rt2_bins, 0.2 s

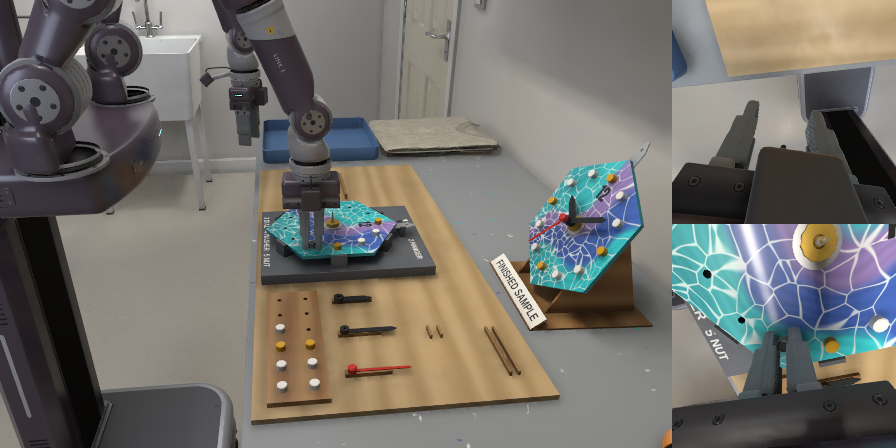R 430 -154 67, 0 0 -100, 100 -6 0, 12. L 313 252 130, 0 0 -100, -29 -96 0, 51. Base. Camera 379 -992 530, 10 88 -46, 99 -11 0

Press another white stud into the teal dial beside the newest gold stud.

0 128 128 132 128 128 128 255 128 128 128 128 128 128 118 128 128 128
